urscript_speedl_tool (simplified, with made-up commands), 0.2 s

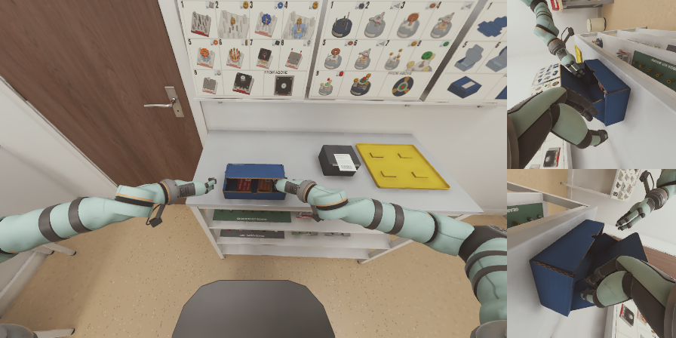R 98 467 358, 1 51 86, -99 -8 6, 0, tips 13 35 104, 18 45 105, 4 44 105. L -159 443 318, 1 63 78, -100 6 -3, 26, tips 13 -20 104, 18 -59 106, 4 -59 105. Base. Head 0 45. Camera 548, 0 76 65, 100 0 0

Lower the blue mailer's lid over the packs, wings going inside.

right: speedl(in_tool([0.000, 0.000, 0.000, 0.00, 0.00, 0.00]), a=5)
right: rq_move(255)
right: set_thumb([0.000, 0.000, 0.000])
right: set_index([0.000, 0.000, 0.000])
right: set_middle([0.000, 0.000, 0.000])
left: speedl(in_tool([-0.061, 0.014, 0.009, -0.08, 0.42, -0.32]), a=5)
left: rq_move(84)
left: set_thumb([0.000, 0.055, 0.000])
left: set_index([0.000, -0.055, -0.005])
left: set_middle([0.000, -0.056, 0.000])
set_base([0.000, 0.000, 0.00])
set_head([0.00, 0.00])
